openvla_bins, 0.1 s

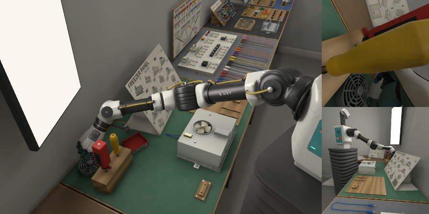R -303 203 1102, -43 65 63, -31 55 -77, 21, tips 15 22 124, 15 72 125, 6 43 74, -10 40 66, -21 39 60. Base. Camera 927, -3 -76 -64

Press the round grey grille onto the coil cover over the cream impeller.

128 128 128 128 128 128 55 128 128 128 128 128 128 128 128 128 128 128 128 128 128 128 128 128 128
